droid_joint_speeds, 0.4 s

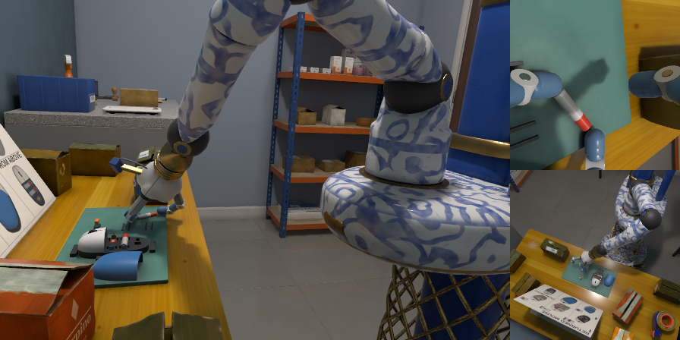R joints -21 62 -44 115 23 -6 107, 514 -266 30, 26 -63 -73, -65 -67 35, 57, tips 0 -36 138, 32 19 138, -31 18 137. Torso joints 513. Base. Camera 565 529 312, -35 -91 -23, -94 35 6

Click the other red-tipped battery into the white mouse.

[0.02, 0.02, 0.02, -0.02, 0.01, -0.01, 0.00, 0.67, 0.000, 0.013, -0.015, -0.014, -0.010, -0.014, 0.010, -0.005, -0.013, 0.000, 0.000, 0.000, 0.000]
